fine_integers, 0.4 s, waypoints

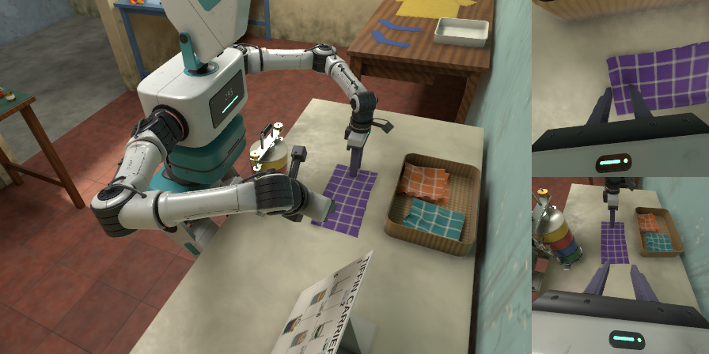R 506 -247 228, 14 69 -71, 98 -20 0, 49. L 516 151 13, 0 -3 -100, -3 -100 3, 39. Base. Camera 661 -837 855, -33 67 -66, 92 39 -6
50607,-24672,22804,-19607,-15984,-8043,4876,51572,15086,1298,31151,-487,48,3909,0,0,0

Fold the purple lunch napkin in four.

50631,-24681,22796,-19607,-15981,-8042,4876,51469,14666,1100,31127,-491,80,2996,3,-4,-3
